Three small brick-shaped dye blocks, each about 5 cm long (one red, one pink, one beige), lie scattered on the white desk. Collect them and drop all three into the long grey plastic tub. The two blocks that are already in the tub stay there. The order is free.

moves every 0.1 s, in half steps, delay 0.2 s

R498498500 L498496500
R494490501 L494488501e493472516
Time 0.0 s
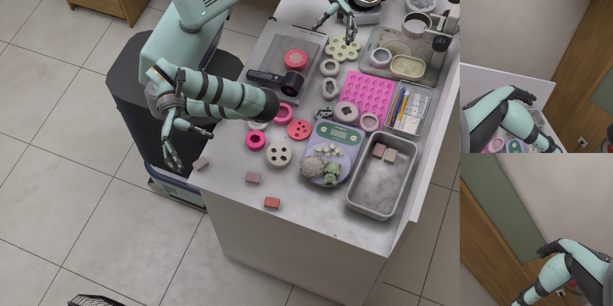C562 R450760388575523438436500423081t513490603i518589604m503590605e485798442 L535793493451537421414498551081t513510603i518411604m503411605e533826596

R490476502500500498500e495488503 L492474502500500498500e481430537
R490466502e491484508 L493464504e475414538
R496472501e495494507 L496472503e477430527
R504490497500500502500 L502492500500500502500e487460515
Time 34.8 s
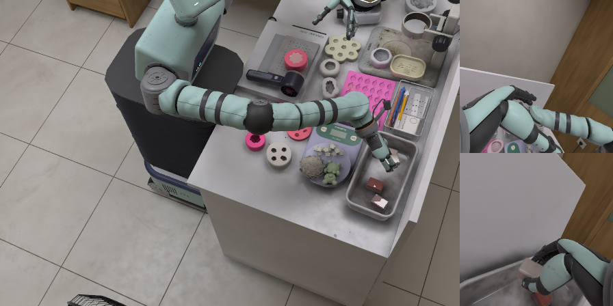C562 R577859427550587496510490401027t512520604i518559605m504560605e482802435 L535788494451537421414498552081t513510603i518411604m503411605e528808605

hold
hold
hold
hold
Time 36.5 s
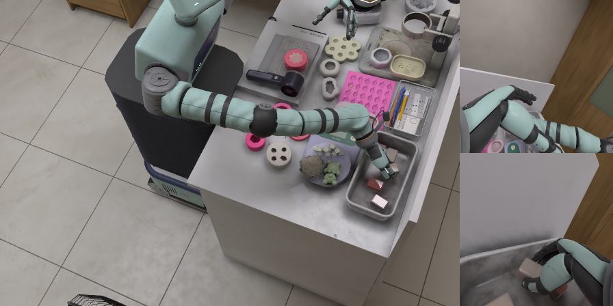C562 R579876428550587496511490401027t513520604i518559605m504560605e485814439 L535788494451537421414498552081t513510603i518411604m503411605e528808605

R498514500t500499500i500501500m500501500
Rt500499500i500502500m500502500
Rt500499500i500502500m500502500
Rt500498500i500502500m500503500
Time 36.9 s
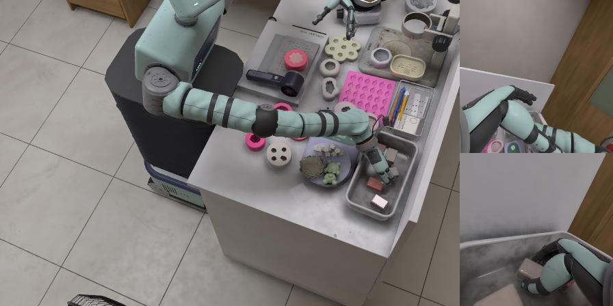C562 R580881428550587496511490401030t513518605i518560605m504560605e485820443 L535788494451537421414498552081t513510603i518411604m503411605e528808605

R494496499t500494500i500505500m500505500
Ri500506500
Ri500504500
Rm500502500
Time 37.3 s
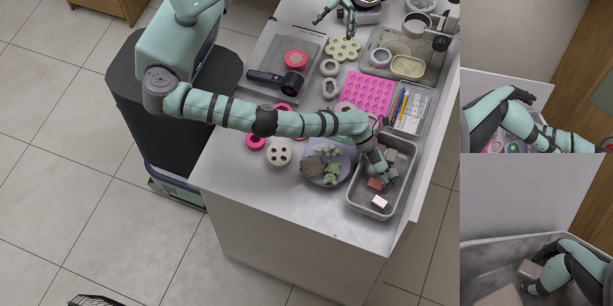C562 R580881428550587496511489401037t512515605i518564605m503565605e485820443 L535788494451537421414498552081t513510603i518411604m503411605e528808605

hold
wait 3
R492480500
R490460500
R487438498
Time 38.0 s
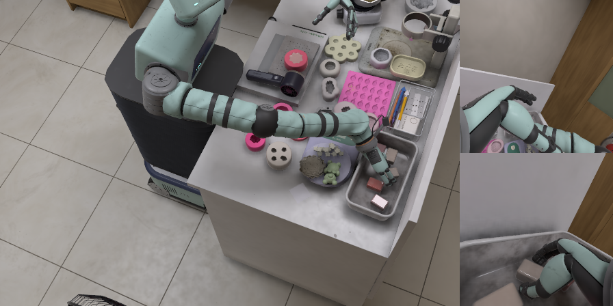C562 R579881428550587496511489401043t512512605i518567605m503567605e485820443 L535788494451537421414498552081t513510603i518411604m503411605e528808605

R484418499t500497500i500503500m500502500
R478402500t500492500i500508500m500508500
R472396502t500487500i500513500m500513500
R458398504e472430465
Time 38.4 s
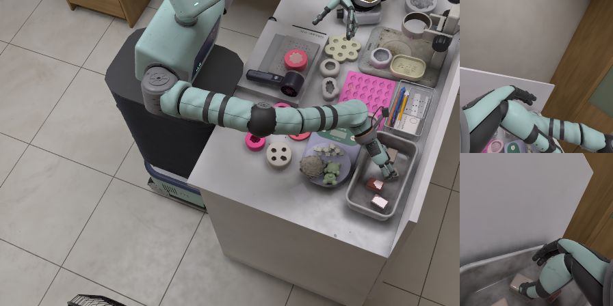C562 R577866428550586496511489401045t512511605i518568605m503568605e484809437 L535788494451537421414498552081t513510603i518411604m503411605e528808605

R442406508
R427420513m500502500
R415440515
R417456515
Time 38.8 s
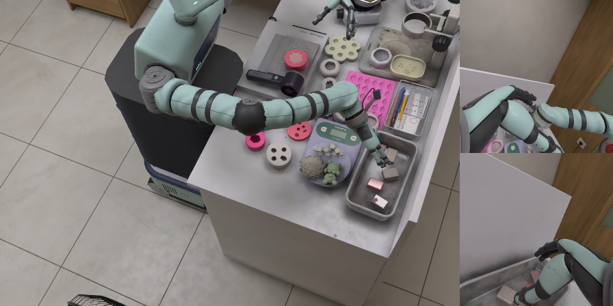C562 R567845430551586496511489401069t512499605i518580605m503580605e477791429 L535788494451537421414498552081t513510603i518411604m503411605e528808605

R425472513
R443482510
R462488506
R480492502
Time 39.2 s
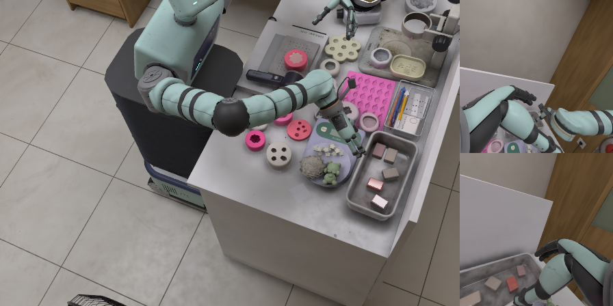C562 R550837433551586496511489401070t512498605i518580605m503580605e467778422 L535788494451537421414498552081t513510603i518411604m503411605e528808605

hold
hold
hold
hold
hold
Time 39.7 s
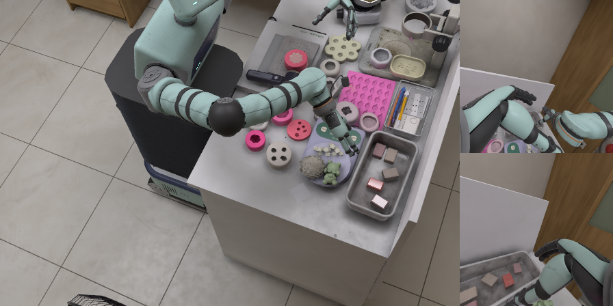C562 R547837434550586496511489401070t512498605i518580605m503580605e464776420 L535788494451537421414498552081t513510603i518411604m503411605e528808605

R500498500
hold
hold
hold
hold
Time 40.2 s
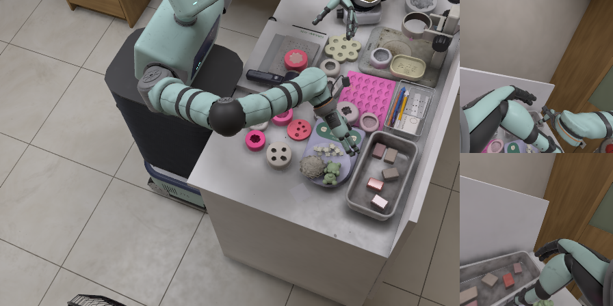C562 R547837434550587496511489401070t512498605i518580605m503580605e464776420 L535788494451537421414498552081t513510603i518411604m503411605e528808605

hold
hold
hold
hold
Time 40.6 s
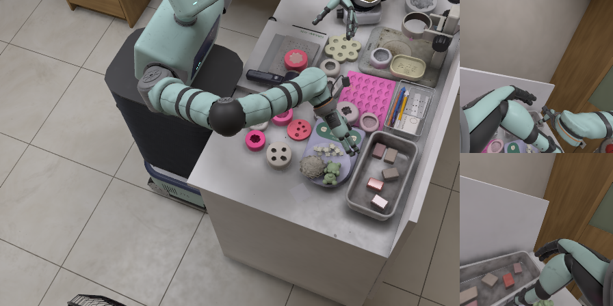C562 R547837434550587496511489401070t512498605i518580605m503580605e464776420 L535788494451537421414498552081t513510603i518411604m503411605e528808605

hold
hold
hold
hold
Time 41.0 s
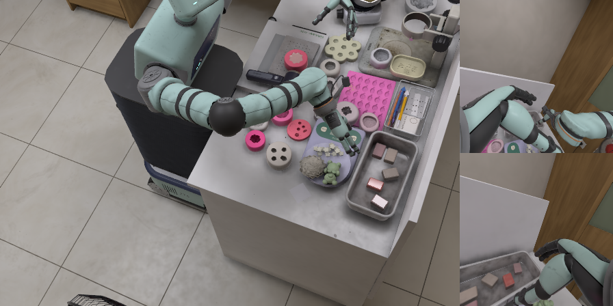C562 R547837434550587496511489401070t512498605i518580605m503580605e464776420 L535788494451537421414498552081t513510603i518411604m503411605e528808605

done
